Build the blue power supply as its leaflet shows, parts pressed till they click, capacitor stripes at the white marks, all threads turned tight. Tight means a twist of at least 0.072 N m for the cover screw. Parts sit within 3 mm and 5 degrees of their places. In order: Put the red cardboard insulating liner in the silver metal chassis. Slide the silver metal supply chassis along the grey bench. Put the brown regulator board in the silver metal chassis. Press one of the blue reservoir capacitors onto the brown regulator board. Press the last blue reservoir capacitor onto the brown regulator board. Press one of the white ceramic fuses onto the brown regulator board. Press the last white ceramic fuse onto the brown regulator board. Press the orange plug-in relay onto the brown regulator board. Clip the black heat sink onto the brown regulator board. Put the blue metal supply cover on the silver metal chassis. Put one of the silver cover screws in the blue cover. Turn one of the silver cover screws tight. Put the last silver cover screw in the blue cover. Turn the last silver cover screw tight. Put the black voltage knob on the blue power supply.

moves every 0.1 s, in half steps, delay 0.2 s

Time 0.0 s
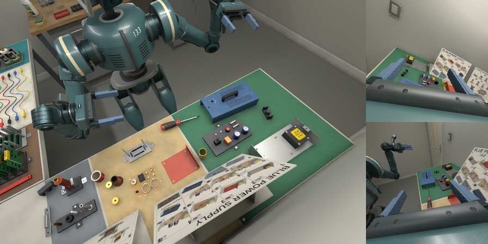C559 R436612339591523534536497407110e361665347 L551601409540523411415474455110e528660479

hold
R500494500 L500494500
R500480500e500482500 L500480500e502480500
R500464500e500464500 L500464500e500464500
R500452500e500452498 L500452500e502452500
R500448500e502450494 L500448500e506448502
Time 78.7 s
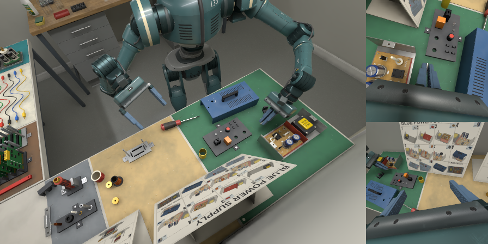C559 R464623332561564453439500421110e401647394 L573673346451582473451500587005e622628434

L576526480
L542518488
L514506496
hold
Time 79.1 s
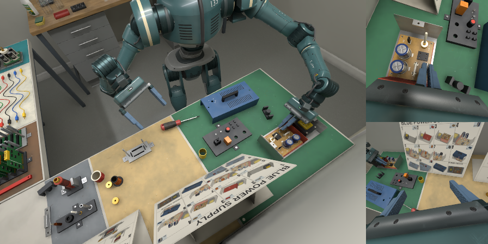C559 R464623332561564453439500421110e401647394 L592678342452583472450500587005e622627432

hold
L500502500
L500504500
L500506498502498500500
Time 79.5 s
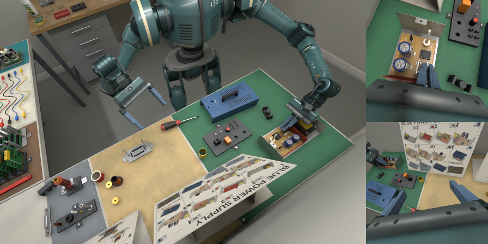C559 R464623332561564453439500421110e401647394 L593678341452583472450500587005e621627432

L500508500
L500506500
L500506500
L500504500
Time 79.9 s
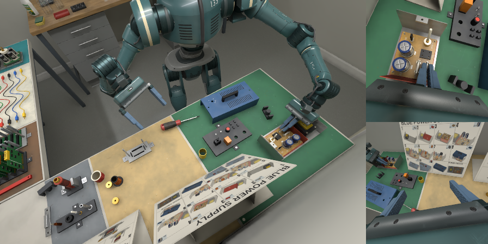C559 R464623332561564453439500421110e401647394 L593679341452583472449499586005e621628431

hold
L500502500
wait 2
L500504500
L500508500
L500512500
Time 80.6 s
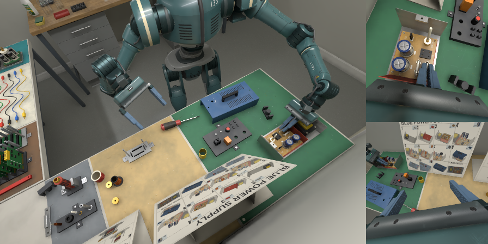C559 R463623332561564453439500421110e401647394 L593680341452583472450500586005e621628431

L498516500
L498520498
L498524498
L498526498
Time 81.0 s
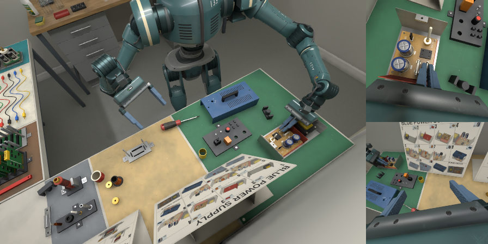C559 R463623333561564453439500421110e401647394 L592680341452583472450500586005e621628431

L498528498
L498532498
L496536498
L502504496500500500500
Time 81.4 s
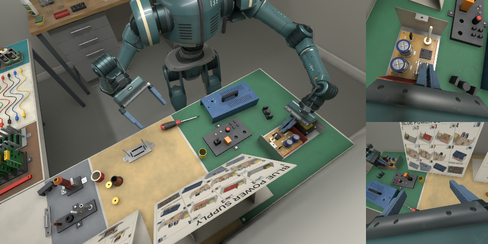C559 R463623333561564453439500421110e401647394 L592681341452583472450500586005e620629431

L502504500502500498500
hold
hold
hold
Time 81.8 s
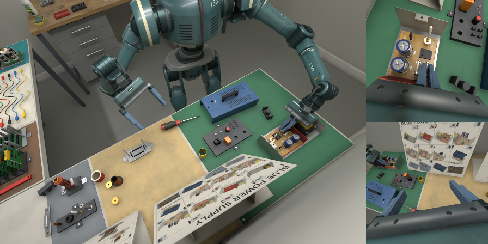C559 R464624332561564453439500421110e401647394 L592681341451583472450499587005e621629431

hold
L500500500500500500500
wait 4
L500500500500500500510
L500500500500500500507
hold
